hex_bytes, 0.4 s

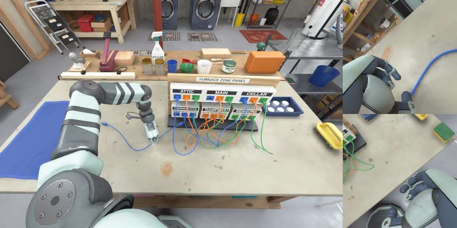R 496 330 101, -78 57 24, 62 72 30, 20, tips 14 17 90, 14 62 92, 5 37 62, -8 34 56. L -104 647 381, -1 100 0, -41 0 91, 15, tips 14 -20 90, 15 -58 91, 6 -37 62, -8 -34 55. Base. Head 31 49. Camera 677, 0 75 66, 100 0 0

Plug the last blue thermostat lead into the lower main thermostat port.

800800800800800800C148008008008008008008008008008008008008007D18DE800800800D9A8057ED8007FD8127FE800800800800800800800800800800800
